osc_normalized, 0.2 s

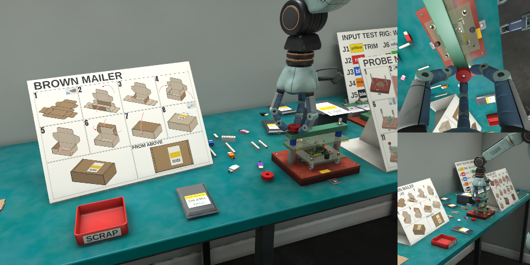R 379 74 130, 0 0 -100, -65 76 0, 31, tips 0 -24 146, 22 11 146, -20 11 146. Base. Camera -232 486 424, 89 -24 -39, -28 -96 -5

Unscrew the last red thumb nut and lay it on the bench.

[-0.001, -0.001, 0.002, -0.003, -0.006, -0.711, 0.54, 0.000, -0.005, 0.007, -0.002, 0.005, 0.009, 0.000, 0.000, 0.000, 0.000, 0.000, 0.000]
